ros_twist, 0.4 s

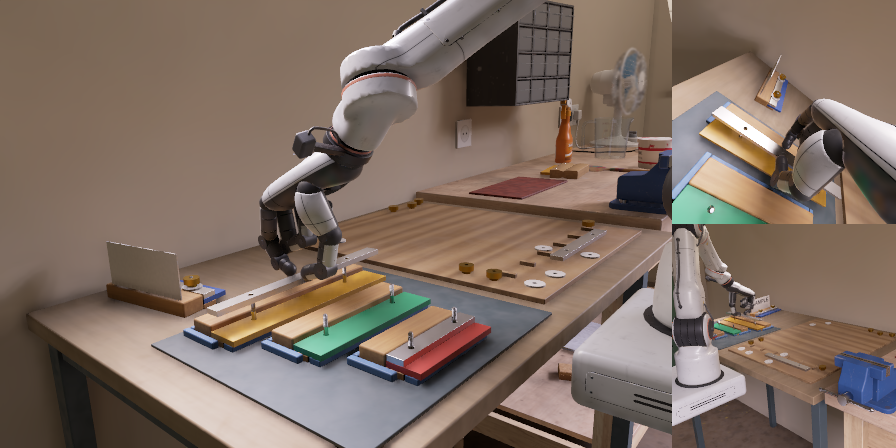R 521 343 55, 0 -1 -100, 100 0 0, 6, tips 25 46 155, 25 84 158, 9 64 90, -14 61 80, -31 59 73. Camera -38 858 317, 67 -71 -24, -73 -68 -4

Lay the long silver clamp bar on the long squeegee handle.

twist: {linear: {x: 0.007, y: -0.001, z: -0.001}, angular: {x: 0.03, y: -0.04, z: 0.08}}
gripper: {position: 0.000}
thumb: {thumb_x: 0.000, thumb_y: 0.000, thumb_z: 0.000}
index: {index_x: 0.000, index_y: 0.000, index_z: 0.000}
middle: {middle_x: 0.000, middle_y: 0.000, middle_z: 0.000}
ring: {ring_x: 0.000, ring_y: 0.000, ring_z: 0.000}
little: {little_x: 0.000, little_y: 0.000, little_z: 0.000}
